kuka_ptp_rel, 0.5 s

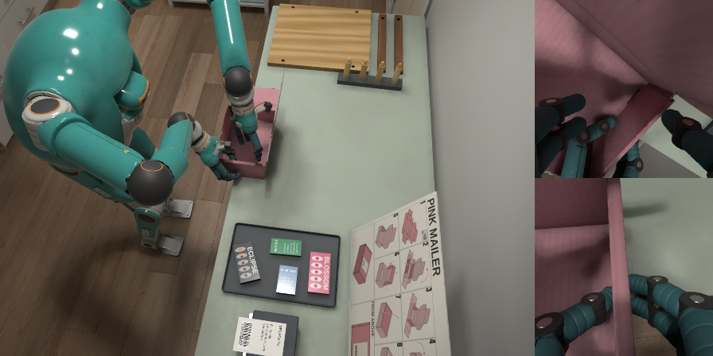R joints 110 54 -106 132 -139 77 28, 459 -121 21, 56 -4 -83, -4 -100 2, 4, tips 0 -12 144, 12 9 146, -12 10 145. L joints 135 28 -112 86 -61 51 20, 505 -79 99, 10 -15 -98, 60 -78 18, 68, tips 0 43 145, 12 -42 146, -12 -42 146. Torso joints 423. Base. Camera 692 -752 1095, -11 50 -86, 99 16 -3

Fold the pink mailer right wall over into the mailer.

R: GRIP(0.0)
L: PTP_REL {A1 0.05, A2 -0.84, A3 -0.46, A4 0.01, A5 -0.42, A6 -0.66, A7 0.82}
L: GRIP(68.8)
